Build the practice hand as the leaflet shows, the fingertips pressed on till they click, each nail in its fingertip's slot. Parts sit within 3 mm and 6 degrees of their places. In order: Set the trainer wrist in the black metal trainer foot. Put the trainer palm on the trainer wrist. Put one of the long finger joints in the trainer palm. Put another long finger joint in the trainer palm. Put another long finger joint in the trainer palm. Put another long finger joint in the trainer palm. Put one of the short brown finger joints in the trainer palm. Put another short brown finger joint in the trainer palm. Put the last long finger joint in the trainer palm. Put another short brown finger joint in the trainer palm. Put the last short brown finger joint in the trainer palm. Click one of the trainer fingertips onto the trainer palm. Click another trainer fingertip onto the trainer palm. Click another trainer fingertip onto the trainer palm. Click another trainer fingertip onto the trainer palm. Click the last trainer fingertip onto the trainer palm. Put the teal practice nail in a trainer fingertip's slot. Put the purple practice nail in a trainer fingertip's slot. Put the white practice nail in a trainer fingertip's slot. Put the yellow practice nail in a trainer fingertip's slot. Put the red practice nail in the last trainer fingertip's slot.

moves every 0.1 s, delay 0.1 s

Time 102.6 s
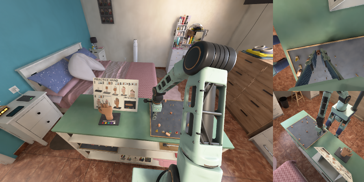C540 R534662367500600502501498600017e547525313

R482464501
R471462501
R463460501
R459461501
R458462502499500501500
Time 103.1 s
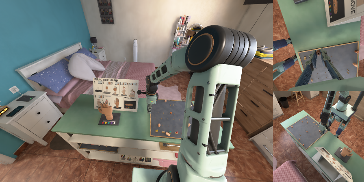C540 R515639367501600502500498600017e540516302

R459463502
R458463501
R458463501
R457463501
R456465501
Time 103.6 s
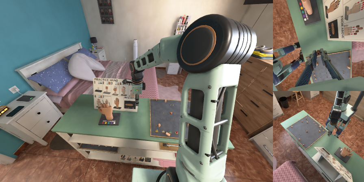C540 R494620368500600501501499600017e532513297

R454469501
R450475501
R447481502
R445489502
R447496501
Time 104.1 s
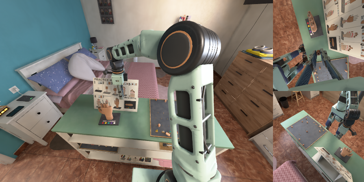C540 R467607368500600501501499600017e522517303

R454501501
R462504501
R473504500
R483502500
R493501500
